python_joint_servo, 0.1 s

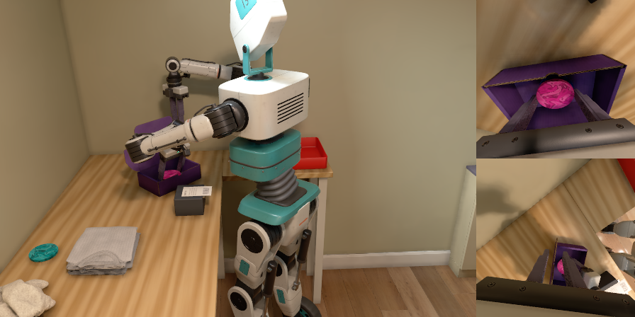R joints 91 8 -75 56 82 -103 -37, 573 -65 238, 0 0 -100, -99 10 0, 34. L joints 67 27 -88 101 46 -77 71, 512 72 42, 39 -5 -92, 11 99 -1, 93. Torso joints 401. Base. Camera -810 1212 873, 58 -71 -41, -79 -62 -4
right.servo_j([1.580, 0.140, -1.307, 0.976, 1.429, -1.797, -0.646])
right.gripper.move(0.034)
left.servo_j([1.161, 0.479, -1.538, 1.760, 0.805, -1.339, 1.243])
left.gripper.move(0.093)
torso.move(0.401)
base.move(0.000, 0.000, 0.000)

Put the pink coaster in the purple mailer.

left.servo_j([1.150, 0.478, -1.542, 1.751, 0.794, -1.328, 1.242])
left.gripper.move(0.080)
